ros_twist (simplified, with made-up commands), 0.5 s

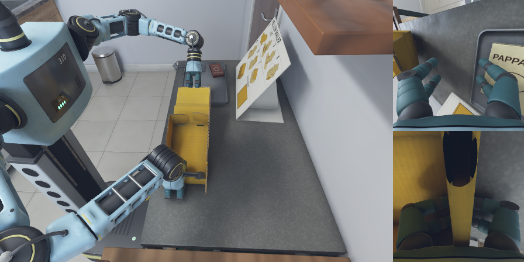R 439 -108 857, -1 32 -95, 1 -95 -32, 5, tips 19 -10 107, 19 11 108, -19 12 108, -19 -9 106. L 449 281 928, 2 -64 -77, -3 77 -64, 71, tips 19 44 131, 19 -44 131, -19 -44 131, -19 44 131. Base. Camera 564 -476 1494, -10 69 -72, 99 11 -4

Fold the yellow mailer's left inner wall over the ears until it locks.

right_twist: {linear: {x: -0.001, y: -0.003, z: -0.006}, angular: {x: -0.40, y: -0.01, z: 0.00}}
right_gripper: {position: 0.000}
right_thumb: {thumb_x: 0.000, thumb_y: 0.000, thumb_z: 0.000}
right_index: {index_x: 0.000, index_y: 0.000, index_z: 0.000}
right_middle: {middle_x: 0.000, middle_y: 0.000, middle_z: 0.000}
right_ring: {ring_x: 0.000, ring_y: 0.000, ring_z: 0.000}
left_twist: {linear: {x: 0.001, y: -0.057, z: -0.001}, angular: {x: -0.12, y: -0.01, z: 0.00}}
left_gripper: {position: 0.071}
left_thumb: {thumb_x: 0.000, thumb_y: 0.000, thumb_z: 0.000}
left_index: {index_x: 0.000, index_y: 0.000, index_z: 0.000}
left_middle: {middle_x: 0.000, middle_y: 0.000, middle_z: 0.000}
left_ring: {ring_x: 0.000, ring_y: 0.000, ring_z: 0.000}
cmd_vel: {linear: {x: 0.000, y: 0.000}, angular: {z: 0.000}}
